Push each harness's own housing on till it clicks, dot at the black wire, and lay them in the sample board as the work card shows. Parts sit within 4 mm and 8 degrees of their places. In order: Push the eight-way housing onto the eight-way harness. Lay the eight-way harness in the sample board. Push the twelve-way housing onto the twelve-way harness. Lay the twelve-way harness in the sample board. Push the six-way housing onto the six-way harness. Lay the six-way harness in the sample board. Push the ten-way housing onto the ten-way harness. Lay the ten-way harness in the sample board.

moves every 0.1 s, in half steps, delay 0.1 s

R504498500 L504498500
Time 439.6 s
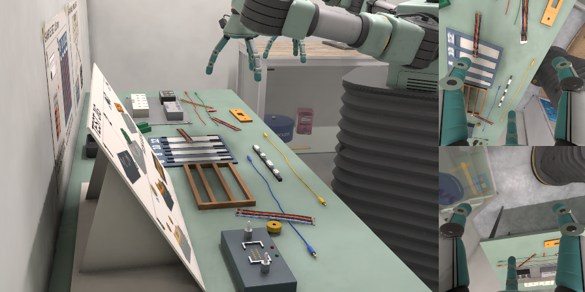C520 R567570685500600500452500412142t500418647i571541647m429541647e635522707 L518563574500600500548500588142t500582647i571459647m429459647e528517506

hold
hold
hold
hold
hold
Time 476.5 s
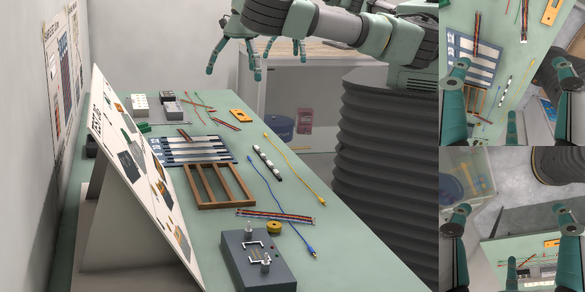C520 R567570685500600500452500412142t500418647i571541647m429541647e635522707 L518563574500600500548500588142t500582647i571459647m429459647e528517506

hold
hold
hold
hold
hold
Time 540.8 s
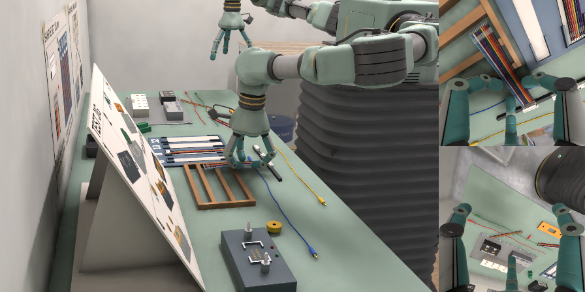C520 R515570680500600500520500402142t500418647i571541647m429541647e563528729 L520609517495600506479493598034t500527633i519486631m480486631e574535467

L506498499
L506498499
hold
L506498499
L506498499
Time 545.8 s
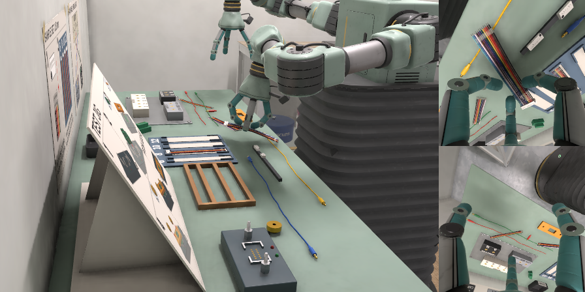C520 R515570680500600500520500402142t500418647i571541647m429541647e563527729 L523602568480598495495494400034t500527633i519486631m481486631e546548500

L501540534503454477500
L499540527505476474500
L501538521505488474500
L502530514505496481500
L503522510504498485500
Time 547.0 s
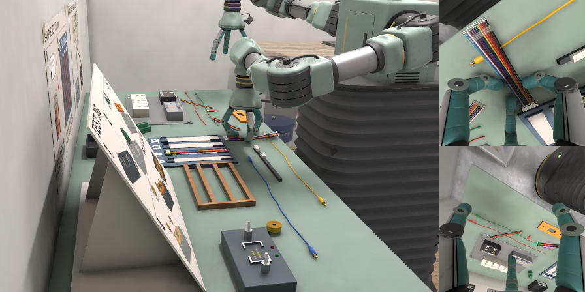C520 R515570680500600500520500402142t500418647i571541647m429541647e563527729 L524612575501600494521494402034t500527633i519486631m481486631e543557511

L500514497t500488494i490509493m510509493
L500518497
L500518497i494509495m506509495
hold
L500516497
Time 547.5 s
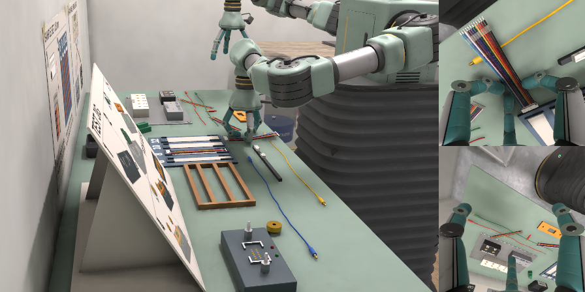C520 R515570680500600500520500402142t500418647i571541647m429541647e562527729 L523613575501600494521494402028t500526631i513486628m487486628e543557511

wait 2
L497516498
L492516497
L491516495
L489516494
L489516494
L489516494
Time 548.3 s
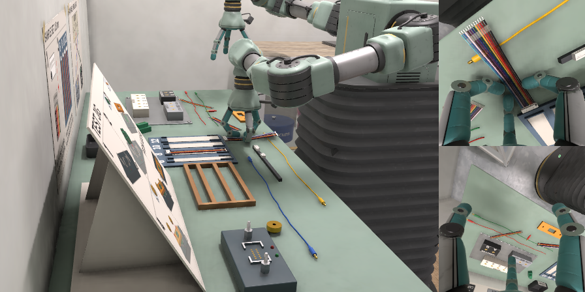C520 R515570680500600500520500402142t500418647i571541647m429541647e562527729 L523613575501600494521494402027t500526631i513486628m487486628e543557512

L489516494
L489516494
L489516494
L488516493
hold
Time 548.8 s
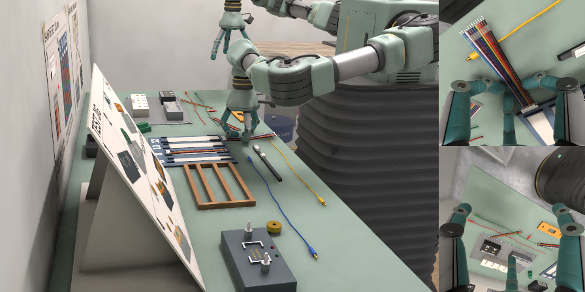C520 R515570680500600500520500402142t500418647i571541647m429541647e562527729 L522613575502600494521494402027t500526630i513486628m488485628e543557512

hold
hold
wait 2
L489514494
L488514493
L487514494
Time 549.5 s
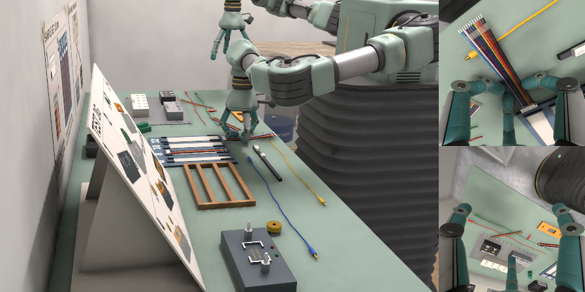C520 R515570680500600500520500402142t500418647i571541647m429541647e562527729 L521613575502600494521494402027t500526630i513485628m489485628e543557512

hold
L487514494
hold
hold
L498504496t500489497i497508498m499508499
L505496497t500492499i498504499m498506500
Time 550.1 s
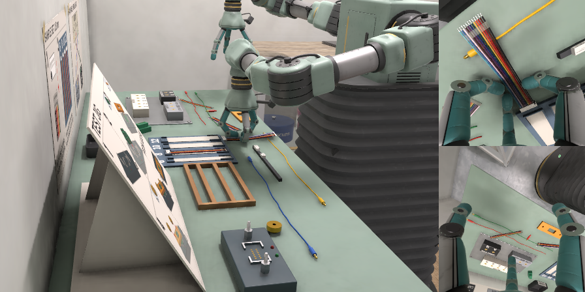C520 R515570680500600500520500402142t500418647i571541647m429541647e562527729 L521613575502600494521493402026t500526630i513486628m490485627e543557512

L507494498t500498500i500502500m499502500
Lt500501500i501500500m500500499
L507496498t500503499i502499499m498499499
Lt500504500i503498500m497498500
Lt500506501i508497501m490496502
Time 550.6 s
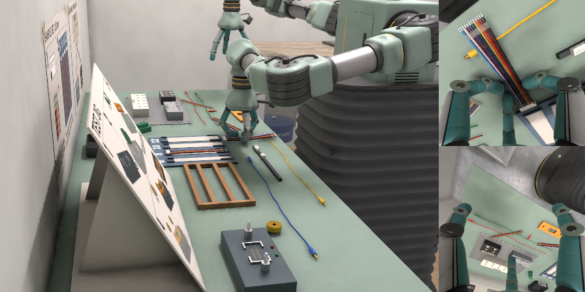C520 R515570680500600500520500402142t500418647i571541647m429541647e562527729 L521613575501600494521494402029t500528631i514485628m489485627e543557511

Lt500504501i510498503m488498504
Lt500502502i509500504m488500505
Li507500503m492501503
L504496498504500501500i505500503m493500503
L507494498506500502500i505500503m493500503
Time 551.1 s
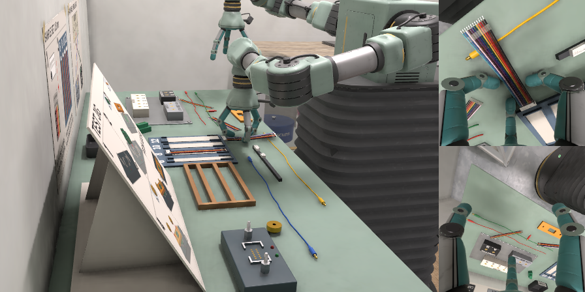C520 R515570680500600500520500402142t500418647i571541647m429541647e563527729 L521612575501600495521494402045t500533633i525484631m476484631e543557511

L507494498506500502500i505500503
Li505500502m495500502
hold
hold
L500502503501502498500
L499504504m499499500
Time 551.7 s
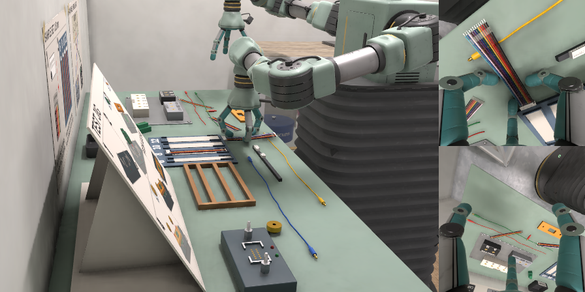C520 R515570680500600500520500402142t500418647i571541647m429541647e563527729 L522612575500600497521497402051t500532633i530484634m470484634e544557509

L499504504501504498500i500499500m500499500
L500506503i500498501
Li499497501m500498501
Lm501498501
L500504500t500496499i495500500m505500500
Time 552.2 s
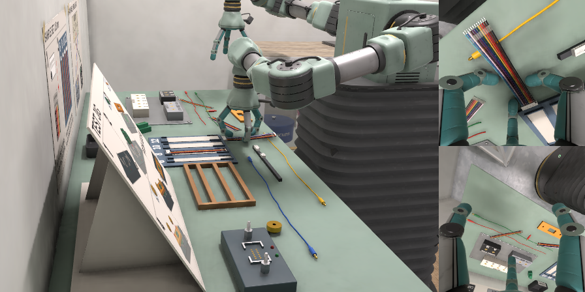C520 R515570680500600500520500402142t500418647i571541647m429541647e563527729 L522612575501600498519498402050t500533633i529485633m470485633e544558510

Lt500488500i488505500m512505500
hold
Lt500492500i489506500m510506500
Lt500498499i499502499m504503499
Lt500496497i498503497m503503497
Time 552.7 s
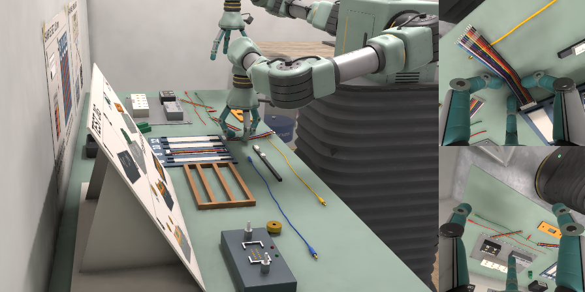C520 R515570680500600500520500402142t500418647i571541647m429541647e562527729 L521612575501600498519498402033t500526634i519487634m479487634e543557510

L504506498500500500500t500494496i498504496m504504496
hold
hold
Lm504504498
hold
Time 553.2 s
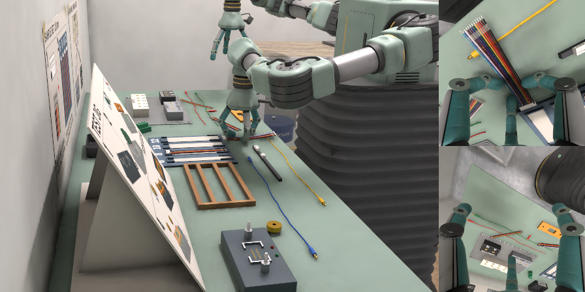C520 R515570680500600500520500402142t500418647i571541647m429541647e562527729 L521612575500600498519498402034t500526633i519487632m479486632e543558510

hold
L503498500
L503494500
L504488501
L504476501
L498456499
